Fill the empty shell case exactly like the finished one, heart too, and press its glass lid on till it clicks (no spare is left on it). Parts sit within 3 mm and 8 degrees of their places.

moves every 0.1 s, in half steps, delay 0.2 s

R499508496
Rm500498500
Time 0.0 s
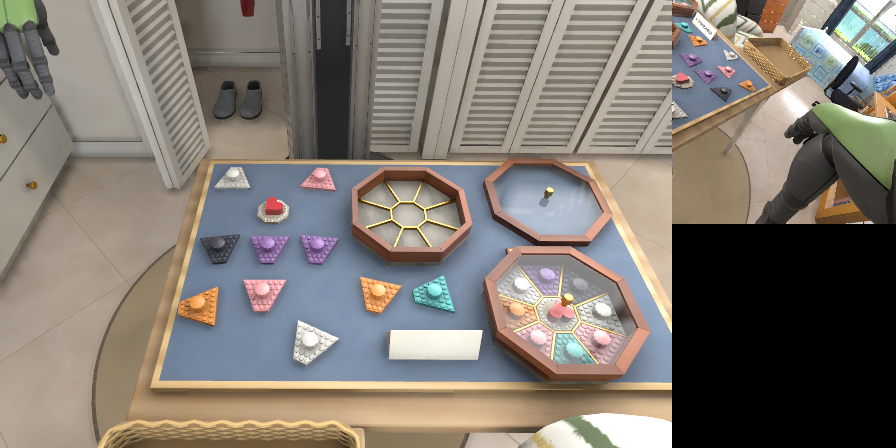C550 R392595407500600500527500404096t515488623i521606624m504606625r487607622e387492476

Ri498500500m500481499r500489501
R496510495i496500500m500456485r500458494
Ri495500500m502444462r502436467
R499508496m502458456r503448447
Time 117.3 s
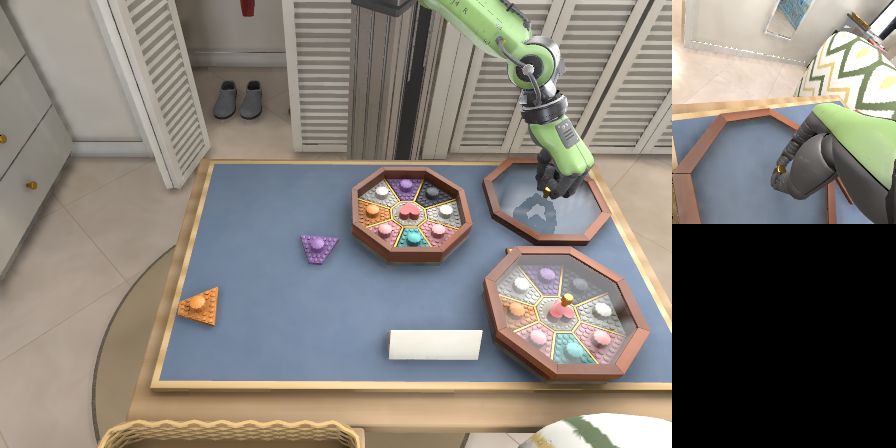C550 R593639388499600503563503422001t515534624i516556625m507543572r490541563e525556442

R499502498m500500497r500500497
hold
Rm500500497r500501497
hold
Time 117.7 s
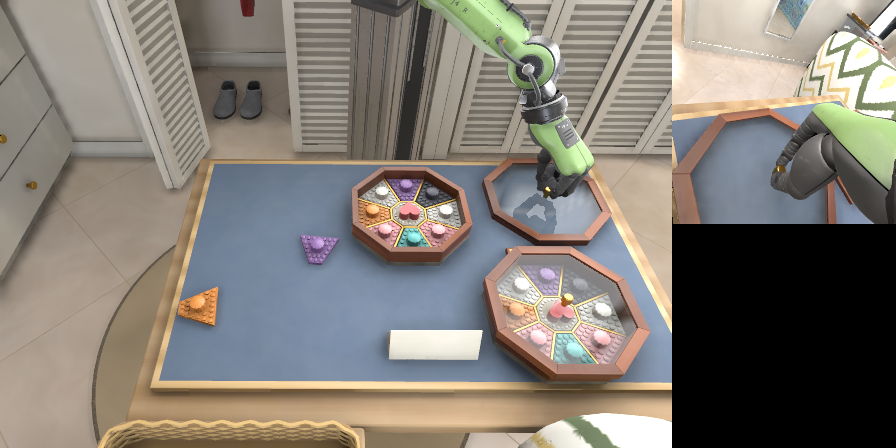C550 R593639388499600503563503422001t516534624i517556625m507544568r490541559e525556442

Rm500500497r500501498
R500498500
R498474501499500498500
R492446499495498497500m500501498r500501499
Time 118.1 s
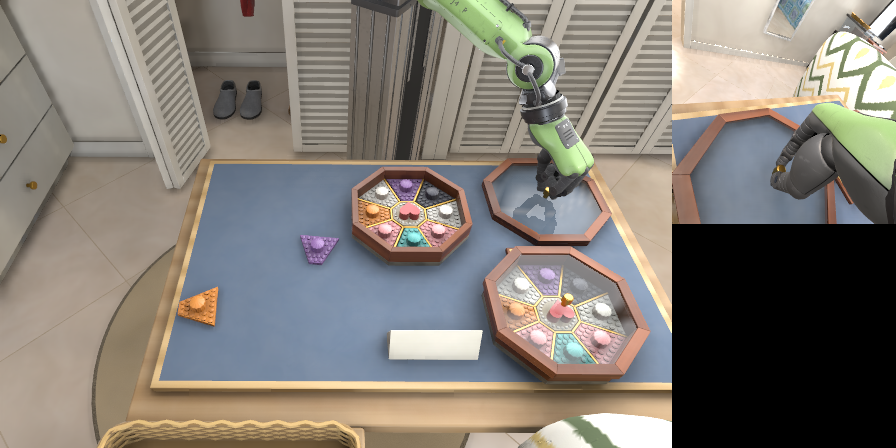C550 R593639388499600503563503422001t516534624i517556625m507544565r490542557e525556442

R461434496492496496500
R426438490492496496500
R396462486493496495500
R386486479496494495500
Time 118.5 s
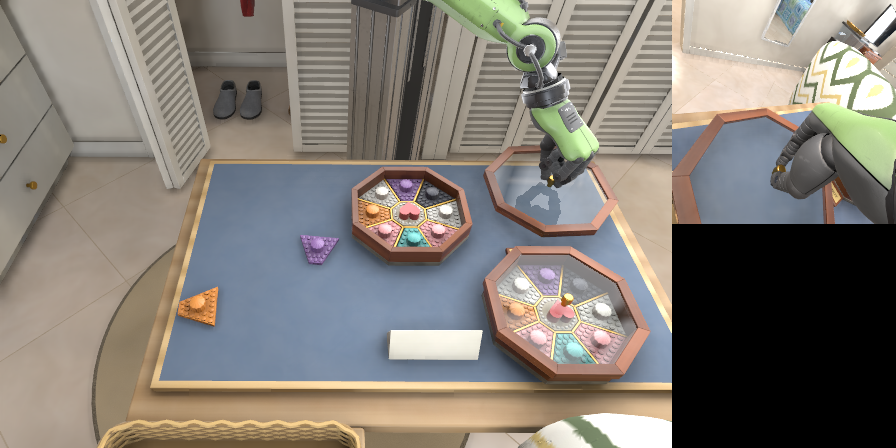C550 R588629387500600499564499423001t516534624i517556626m507545563r490543556e512549440

R379502477500494497500
R379504474504494499500
R382504474507496502500
R383504473508498504500
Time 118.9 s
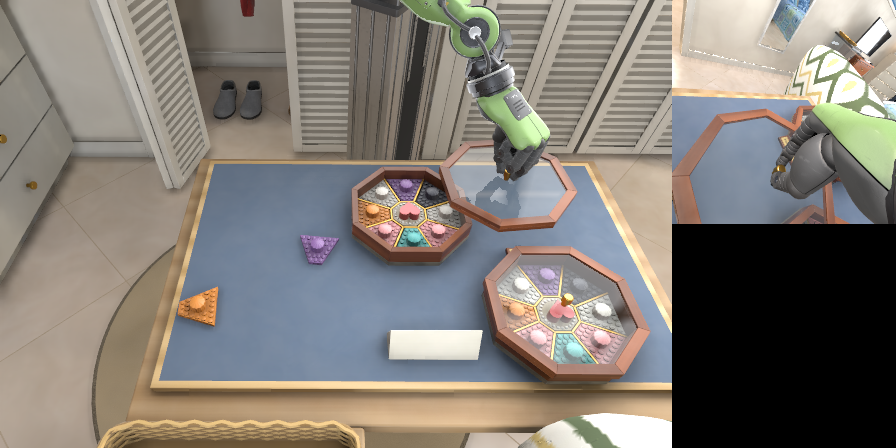C550 R564625383503600498567496426001t516534624i517556626m507545563r490543556e494533431

R392506474508500507500
R402508476508502509500
R429518482505508506500
R456526489504512505500
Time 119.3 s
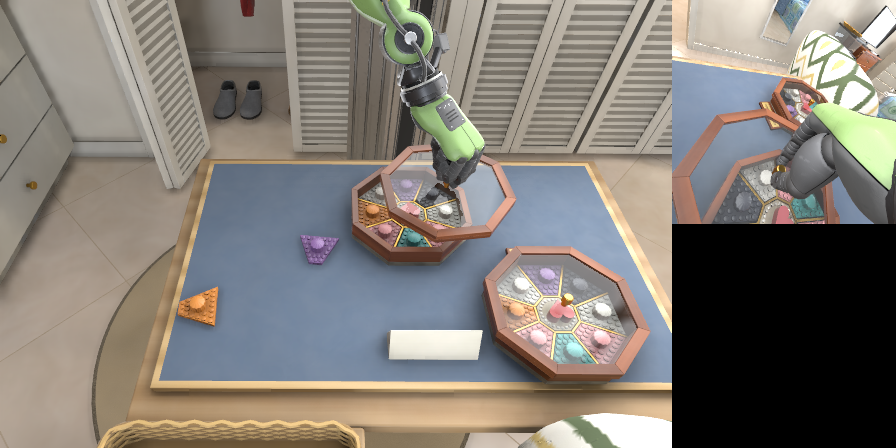C550 R540625378500600503568502426001t516534624i517556626m507545563r490543556e486520422

R482522494501510502500
hold
hold
hold
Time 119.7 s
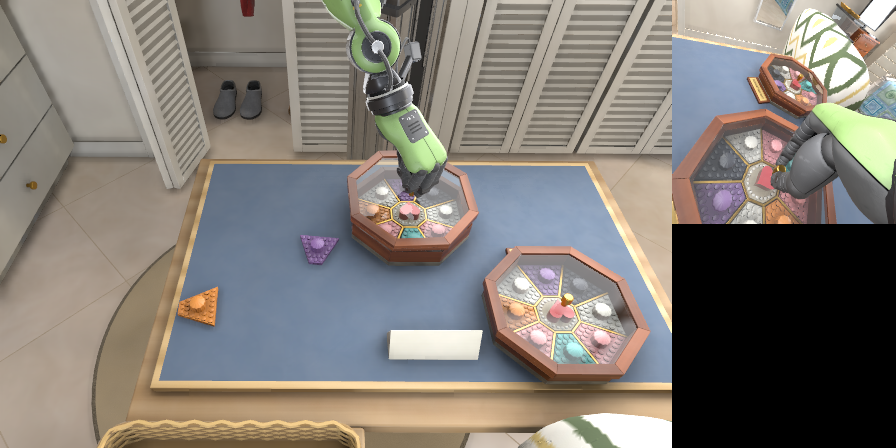C550 R532628377498600506563505422001t515534624i517556626m507545563r490543556e486520422

hold
hold
R503508497
R503508495
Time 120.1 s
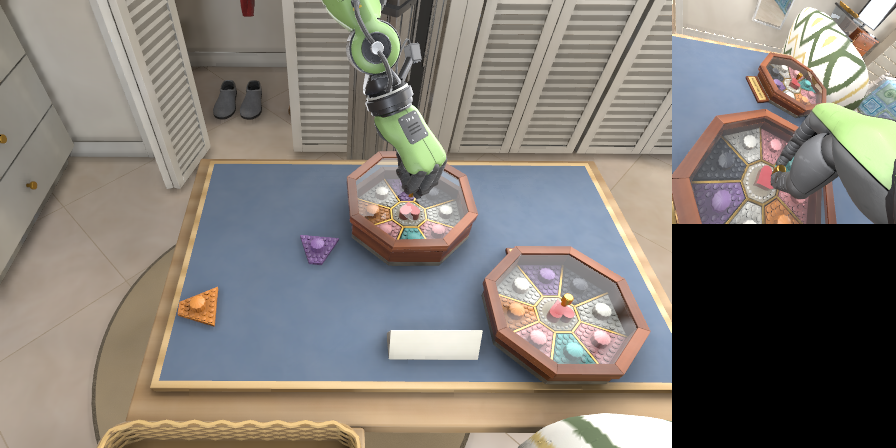C550 R532628377498600506563505422001t515534624i517556626m507545563r490543556e486520422

R503508495
R502506496500500500500
hold
R502506496t503516494
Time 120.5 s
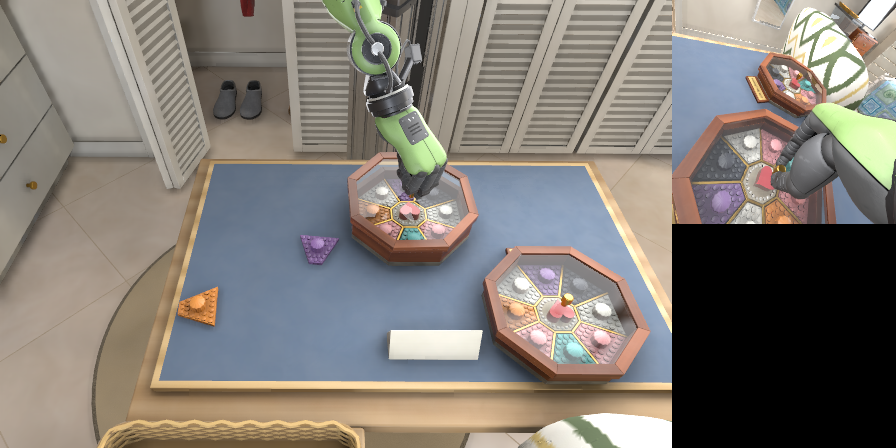C550 R532628377498600505563505422001t515534624i517556626m507545563r490543556e487521422

hold
R502506496499498498500
R502508499500498497500
R502506499500498497500
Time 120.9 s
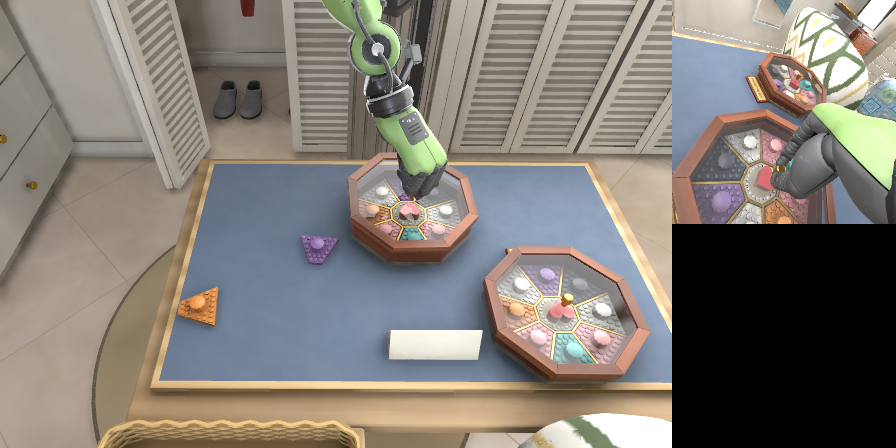C550 R532628377498600505563505422001t516535624i517557626m507545563r490543556e487521422

hold
hold
R502506496
R502506496497494500500
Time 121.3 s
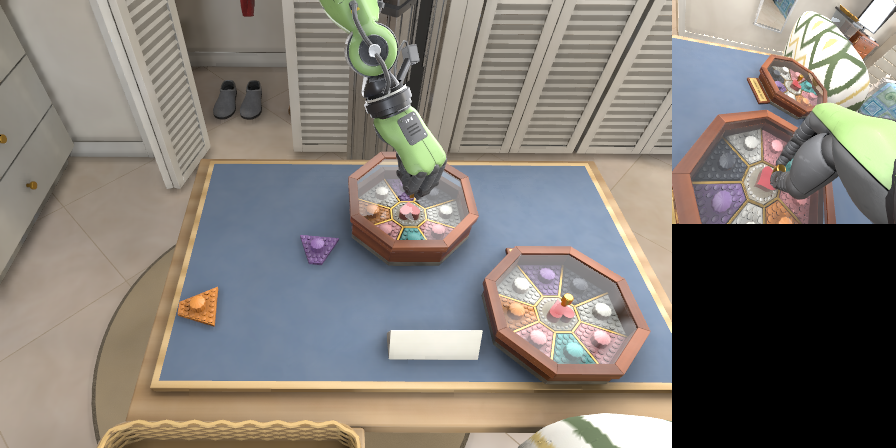C550 R532628377500600505564504423001t516535624i517557626m507545563r490543556e487521423

R500508497497490500500
R500506497497492500500
hold
R502506496
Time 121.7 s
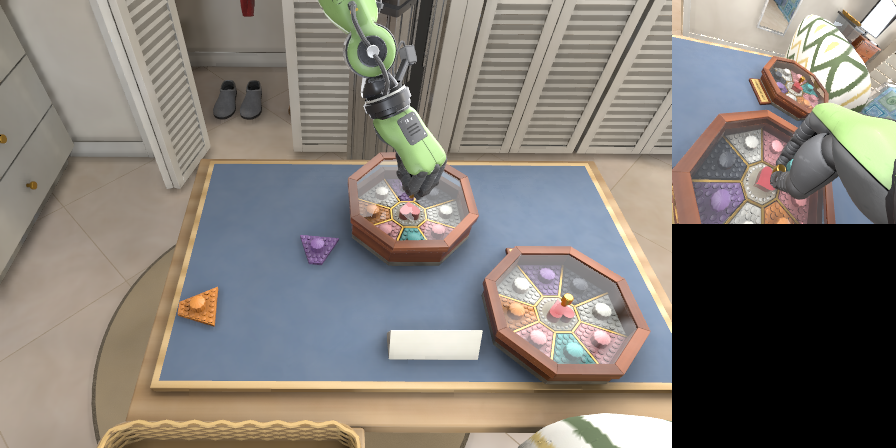C550 R532628377500600503567503426001t516535624i517557626m507545563r490543556e487521423

hold
hold
hold
hold
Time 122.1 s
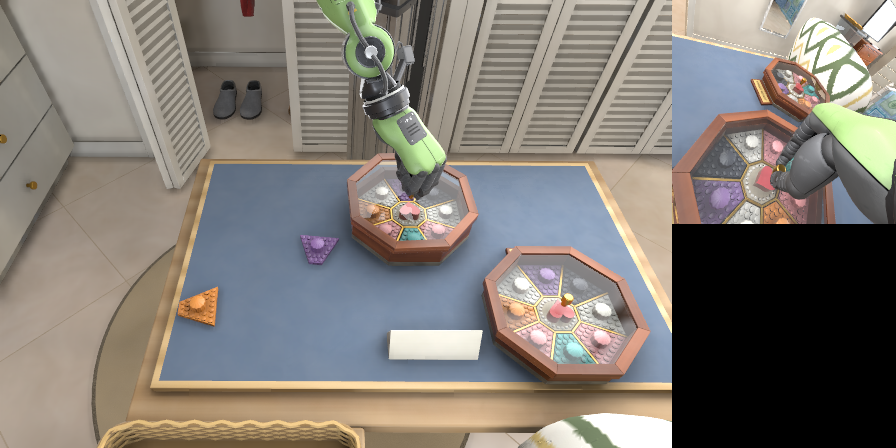C550 R532628377500600503568503426001t516535624i517557626m507545563r490543556e487521423

hold
hold
R503508497499498498500
R503510497
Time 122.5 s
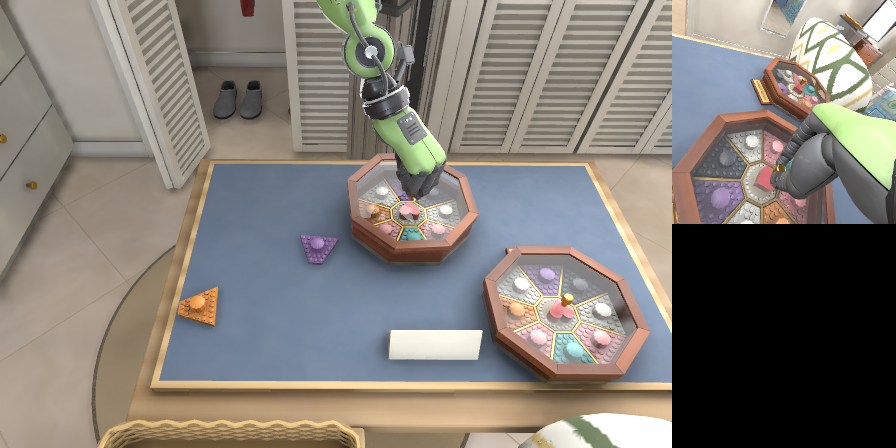C550 R532628377500600503568503426001t516535624i517557626m507545563r490543556e487521423

R502512496
R502514496499500498500
R502516496
R502516496499502498500
